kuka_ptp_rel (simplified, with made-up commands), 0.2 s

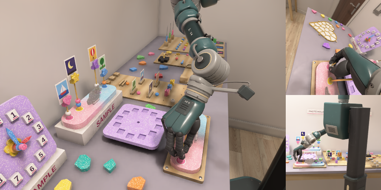R joints 71 26 -108 103 26 -51 81, 488 68 879, -2 8 -100, 90 44 2, 7, tips 15 36 124, 24 56 126, 7 58 125, -10 43 56, -22 42 51. Torso joints 802. Base. Camera 669 381 1255, -20 -83 -52, -97 23 1

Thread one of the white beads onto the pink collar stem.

PTP_REL {A1 -0.18, A2 -0.04, A3 -0.01, A4 -0.19, A5 -0.17, A6 0.11, A7 0.01}
GRIP(0.0)
